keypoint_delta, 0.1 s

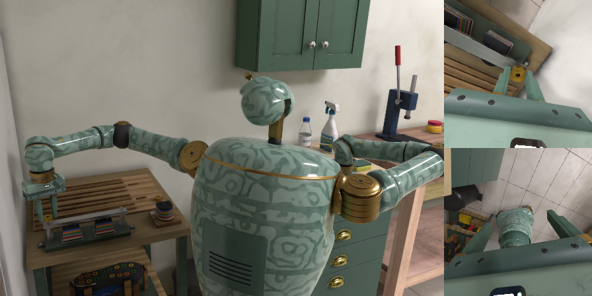R 428 628 1241, 0 100 0, 87 0 -49, 110. L -522 601 1060, 0 100 -1, -75 -1 -66, 30. Base. Camera 1564, 1 33 94, 100 -2 0

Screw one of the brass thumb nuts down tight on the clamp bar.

R500500500 L500505500508500508491499493 B500500500
